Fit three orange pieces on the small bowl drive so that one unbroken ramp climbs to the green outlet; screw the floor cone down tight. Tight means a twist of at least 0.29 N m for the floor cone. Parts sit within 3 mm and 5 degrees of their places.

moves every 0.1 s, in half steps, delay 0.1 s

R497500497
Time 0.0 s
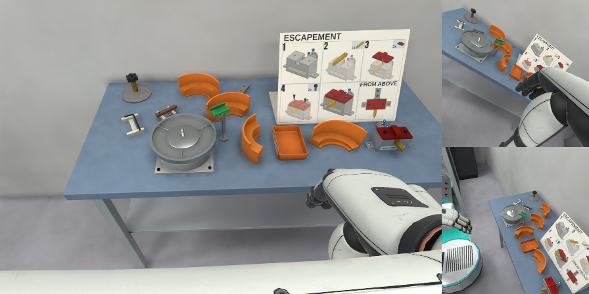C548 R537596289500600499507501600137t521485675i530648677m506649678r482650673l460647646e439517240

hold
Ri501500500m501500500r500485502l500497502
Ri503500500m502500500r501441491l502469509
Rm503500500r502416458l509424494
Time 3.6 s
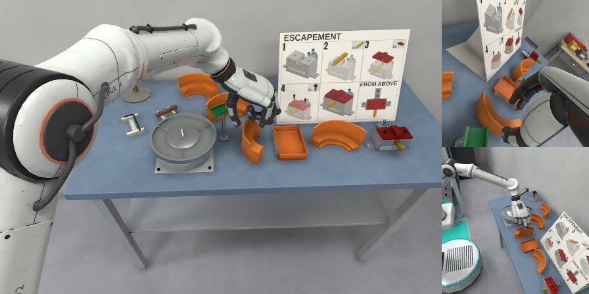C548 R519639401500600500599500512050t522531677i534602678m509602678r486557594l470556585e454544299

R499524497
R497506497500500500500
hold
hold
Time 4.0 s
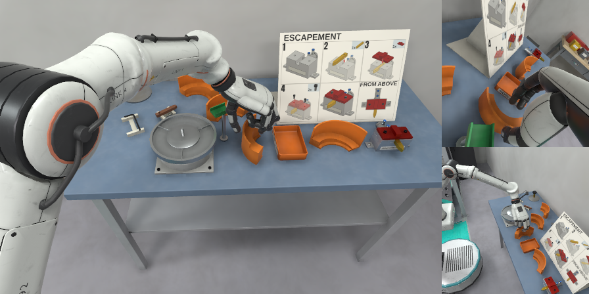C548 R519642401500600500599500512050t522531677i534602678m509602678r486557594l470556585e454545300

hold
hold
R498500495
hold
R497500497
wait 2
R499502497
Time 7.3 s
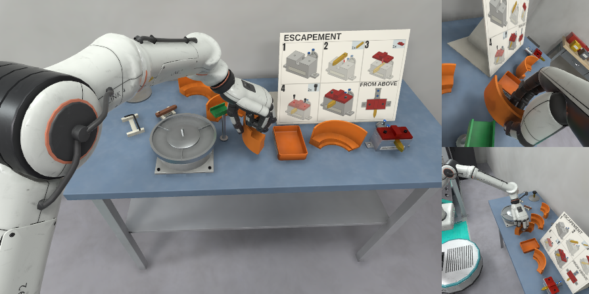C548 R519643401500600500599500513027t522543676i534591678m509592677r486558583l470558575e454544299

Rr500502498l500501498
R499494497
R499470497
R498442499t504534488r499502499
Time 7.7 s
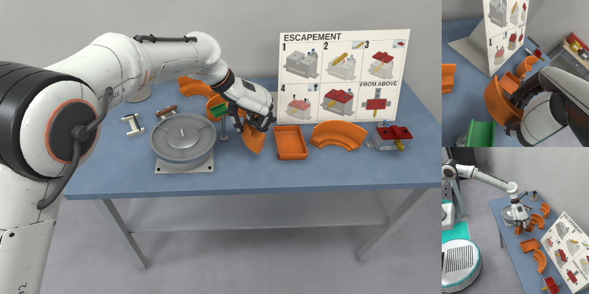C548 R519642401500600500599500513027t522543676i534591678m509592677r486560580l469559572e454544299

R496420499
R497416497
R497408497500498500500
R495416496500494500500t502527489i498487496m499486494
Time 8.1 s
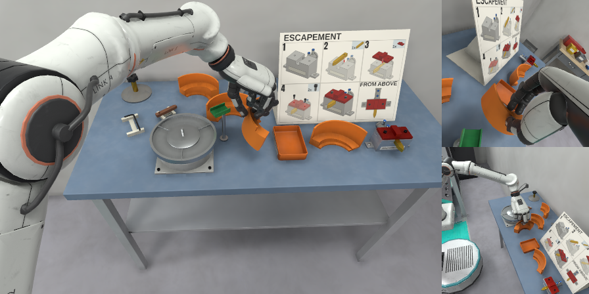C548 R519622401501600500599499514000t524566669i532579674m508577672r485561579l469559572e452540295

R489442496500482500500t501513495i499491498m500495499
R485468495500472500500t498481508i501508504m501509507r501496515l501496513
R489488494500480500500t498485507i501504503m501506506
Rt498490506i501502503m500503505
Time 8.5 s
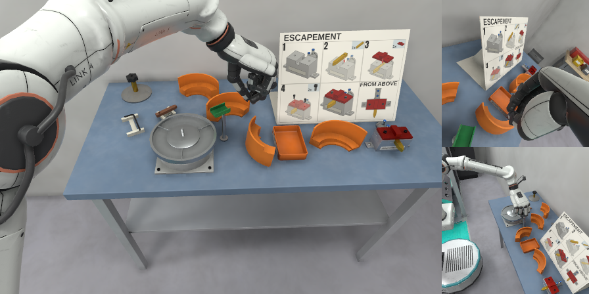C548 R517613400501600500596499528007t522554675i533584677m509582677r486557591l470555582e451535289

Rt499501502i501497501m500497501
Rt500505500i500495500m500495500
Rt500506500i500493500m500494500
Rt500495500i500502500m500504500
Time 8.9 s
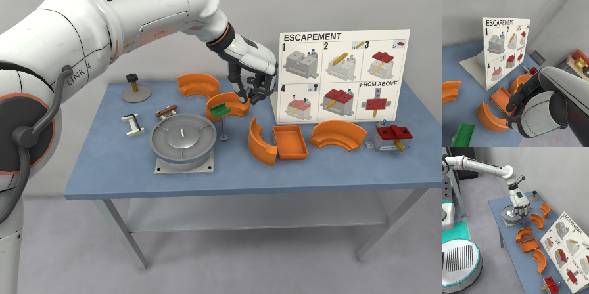C548 R517613400501600500596499528000t521557677i534579679m509577678r486557594l470555585e451535289

Rt500488500i500509500m500511500
Rt500482500i500517501m500517500
Rt500482500i500517500m500518500
R501502496500498500500t500485500i500515499m500515500
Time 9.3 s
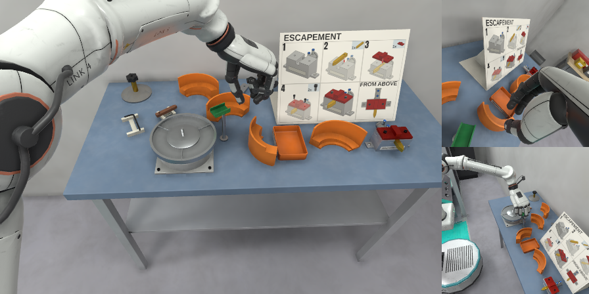C548 R517613400500600500596499528026t521543677i534591679m509590678r486557594l470555585e451535289

R514508490500490500500
R526518486500484500500
R536536481500480500500i500501500
R538556482501480498500
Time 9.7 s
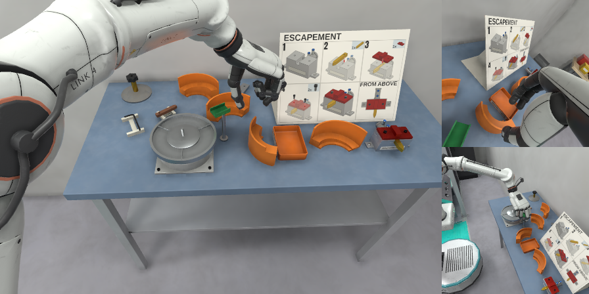C548 R522618398500600499592500539050t521531677i534602678m509602678r486557594l470555585e453534287

R526568486503486499500
R512572491502492501500
R504570495
R501564496
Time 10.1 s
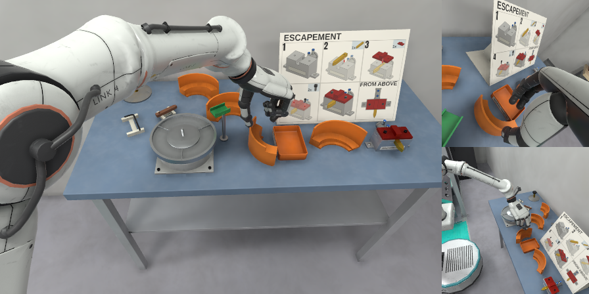C548 R526631397500600500589500545050t521531677i534602678m509602678r486557594l470555585e456535288

R497552497501500498500
R497536497
R497518497
hold
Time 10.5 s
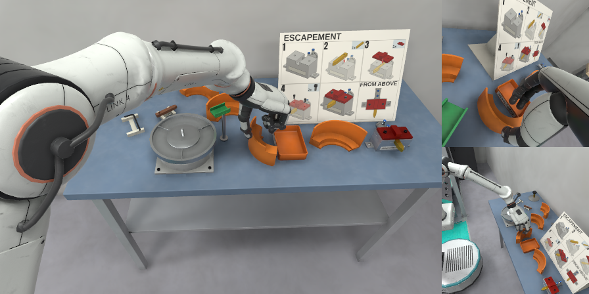C548 R526641396500600500589500546050t521531677i534602678m509602678r486557594l470555585e457538290

hold
hold
R498514499
R498530499
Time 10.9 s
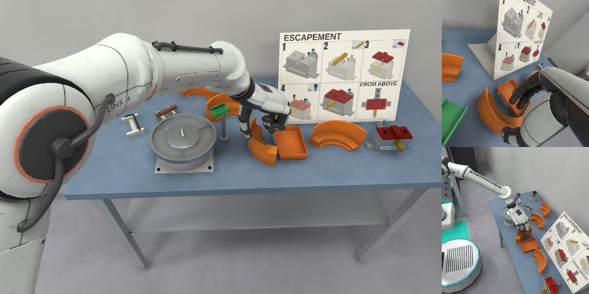C548 R526642397501600500589499546050t521531677i534602678m509602678r486557594l470555585e458538291

R497536497
R497532497
R497532497
R497530497
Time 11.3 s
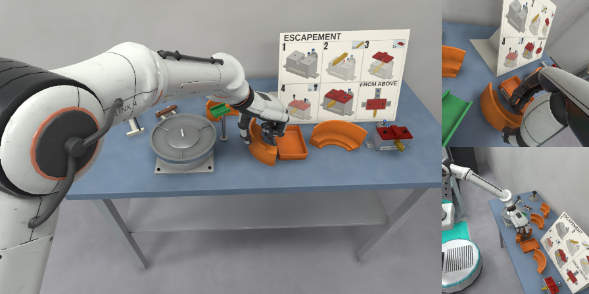C548 R526649396500600500589500545050t521531677i534602678m509602678r486557594l470555585e459540293

R499518497
hold
hold
hold
R496512499t500506500i500495500m500494500
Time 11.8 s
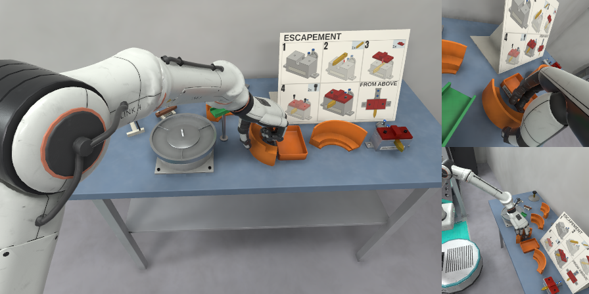C548 R526652396500600500589500546050t521531677i534602678m509602678r486557594l470555585e459541293

R494524498502498501500t500512500i500489500m500488500
R494522498t500512500i500489500m500488500
R499508497t500511500i500488500m500488500
R499502497t501504498i499498499m500498498r500500499
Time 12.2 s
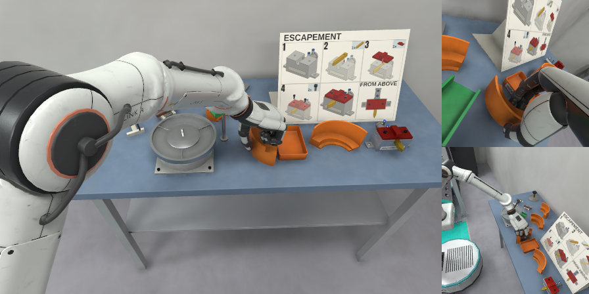C548 R526655397500600501589500546031t521541677i534593678m509592679r486557594l470555585e460542294

R497502497500502500500t502518494i498493497m499493496r499500496l501501497
Rt503532488i498487495m499487493l501501496
R497498497501500498500t504534487i498484495m499484493r500500496
R499482497t504534488i498483495m499482493r500500496l501501496
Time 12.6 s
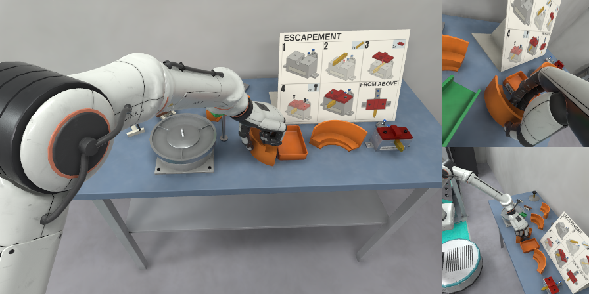C548 R526655396500600501589500546028t521543676i533592677m509591677r486557591l470556582e459542294

R498466499r500500496
R498454499r500501496l501501497
R496452499r500501496l500501497
R498456499
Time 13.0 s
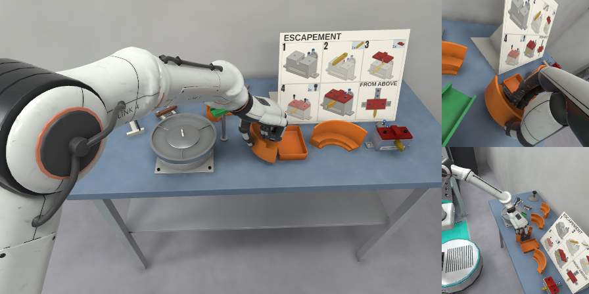C548 R526649396501600501589499546027t521543676i533592678m509591678r486558586l470558578e458539292

R498466499r500501496l500501497
R499482497
Rt503534488r499501497l500501497
hold
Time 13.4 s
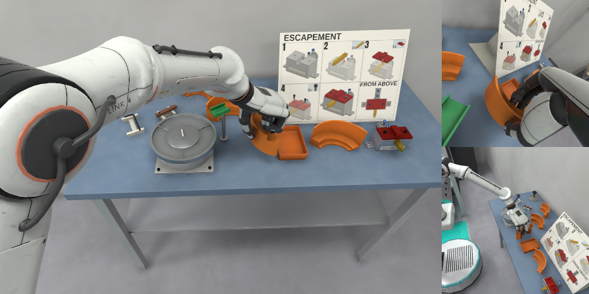C548 R526643396501600501589499546027t521543676i533592678m509591678r486559582l470559574e457538291

Rr499502498
R496492499
R496470499
R498442499
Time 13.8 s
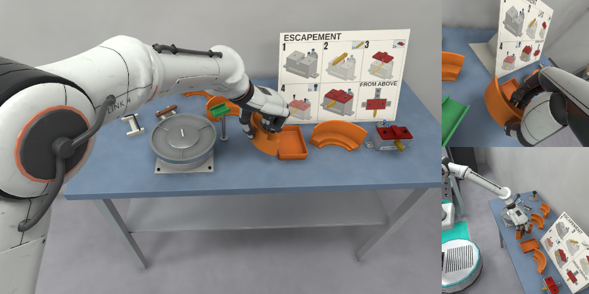C548 R526641397501600501589499546027t521543676i533592678m509591678r485560580l469559573e457537290

R499422497
R497414497
R496412499500498500500
R494414498499494502500
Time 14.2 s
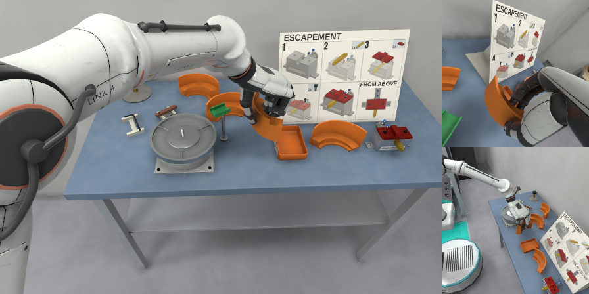C548 R526623397501600501589499546027t521543676i533592678m509591678r485560580l469559573e455534285

R489432496499482502500
R480454495500472500500
R476478496500466500500
R476490496502462501500
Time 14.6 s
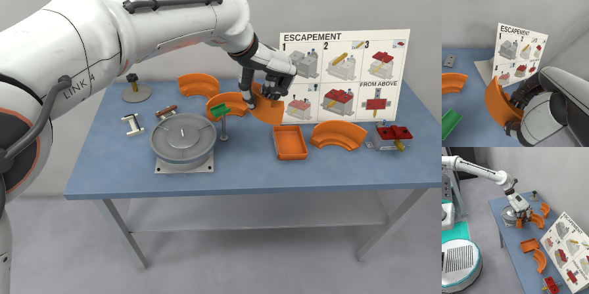C548 R522612396500600500579499562027t521543676i533592678m509591678r485560580l469559573e453530280

R476496496502462501500
R474496495502462501500
R474496495501462503500
R477494494501464503500
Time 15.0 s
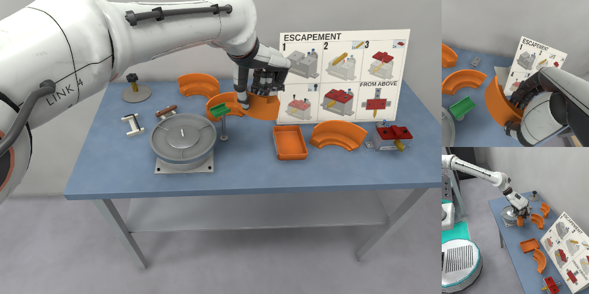C548 R518612396501600500560500580027t521543676i533592678m509591678r485560580l469559573e453528277

R476494496501464503500
R474496495502462501500
R474498495504462501500
R474498495503462503500
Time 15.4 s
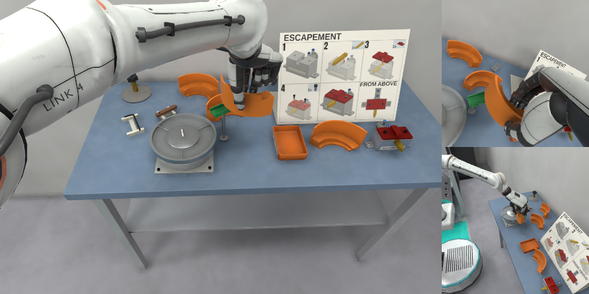C548 R512611395501600501532499595027t521543676i533592678m509591678r485560580l469559573e454527274

R476498496501462504500
R476498496499462502500
R474498495501464503500
R474500495501464503500
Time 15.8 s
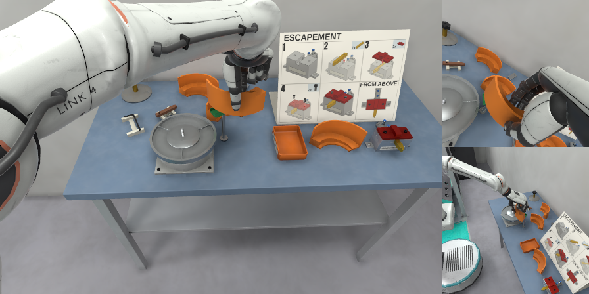C548 R507611395500600500504500600027t521543676i533592678m509591678r485560580l469559573e456528275

R474500495501462503500
R474500495499462502500
R475502493499464502500
R476502496499464504500
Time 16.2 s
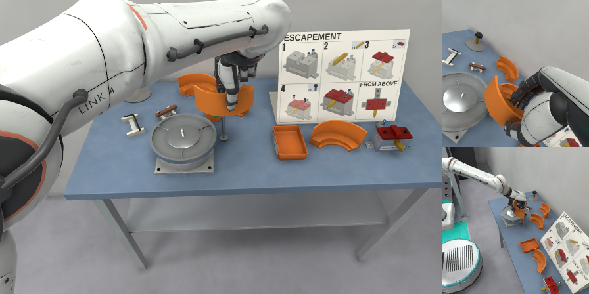C548 R502611394500600500475500597027t521543676i533592678m509591678r485560580l469559573e459531278

R476500496499464504500
R475502493499464502500
R475502493499462502500
R474504495499462504500
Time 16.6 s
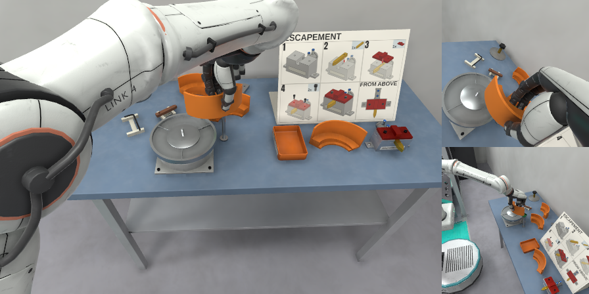C548 R497611393500600500449500586027t521543676i533592678m509591678r485560580l469559573e462534282

R474504495499464504500
R474504495499464502500
R474504495499462502500
R472506494497462501500
